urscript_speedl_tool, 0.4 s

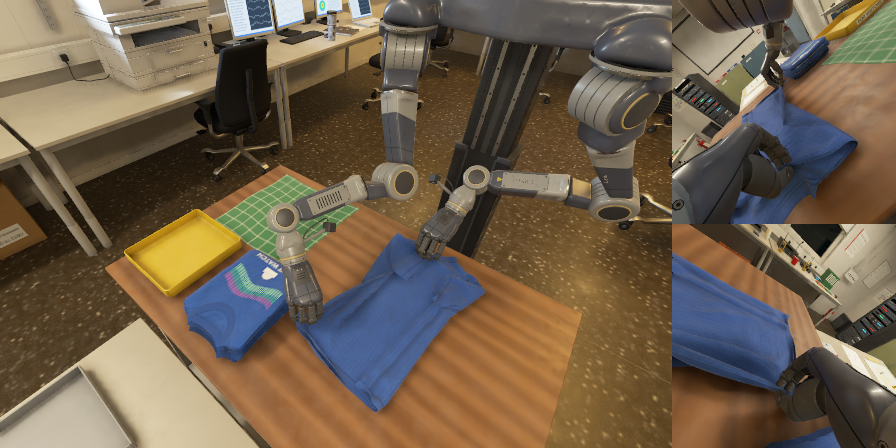R -51 686 433, 3 100 -8, 39 -9 -92, 1, tips 16 43 122, 20 59 125, 4 59 124, -12 55 122, -28 57 109. L 254 685 631, -15 98 -13, 73 20 66, 0, tips 16 -42 122, 21 -57 125, 4 -58 124, -12 -54 122, -28 -55 109. Base. Camera 1514, 1 68 73, 100 -1 0

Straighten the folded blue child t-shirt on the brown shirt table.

speedl(in_tool([-0.011, 0.027, -0.040, 0.03, 0.01, -0.04]), a=5) # right
rq_move(255) # right
set_thumb([0.000, 0.000, 0.000]) # right
set_index([0.000, 0.000, 0.000]) # right
set_middle([0.000, 0.000, 0.000]) # right
set_ring([0.000, 0.000, 0.000]) # right
set_little([0.000, 0.000, 0.000]) # right
speedl(in_tool([-0.017, -0.024, -0.039, 0.10, 0.01, 0.06]), a=5) # left
rq_move(255) # left
set_thumb([0.000, 0.000, 0.000]) # left
set_index([0.000, 0.000, 0.000]) # left
set_middle([0.000, 0.000, 0.000]) # left
set_ring([0.000, 0.000, 0.000]) # left
set_little([0.000, 0.000, 0.000]) # left
set_base([0.000, 0.000, 0.000])
